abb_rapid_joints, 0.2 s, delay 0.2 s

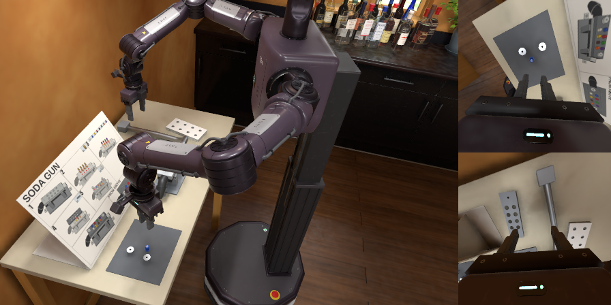R joints 102 28 -124 78 -64 16 -13, 565 -200 1016, 0 0 -100, -45 -89 0, 68. L joints 97 57 -119 100 -67 0 -1, 459 307 980, 0 0 -100, 72 -69 0, 25. Torso joints 864. Base. Camera 314 929 1812, -9 -75 -66, -100 5 9
T_ROB_R: MoveAbsJ [102.3,28.3,-123.9,78.2,-64.2,15.9,-13.1], vmax, fine, tool0;
T_ROB_R: g_MoveTo 68.4;
T_ROB_L: MoveAbsJ [97.3,57.0,-118.9,100.3,-66.9,-0.1,-1.5], vmax, fine, tool0;
T_ROB_L: g_MoveTo 24.8;
Set_torso [863.9];
Set_base [0.0,0.0,0.0];

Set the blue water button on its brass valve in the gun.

T_ROB_R: MoveAbsJ [102.3,28.4,-123.9,78.3,-64.3,16.0,-13.1], vmax, fine, tool0;
T_ROB_L: MoveAbsJ [88.5,55.1,-120.1,92.0,-58.7,-2.3,-2.4], vmax, fine, tool0;
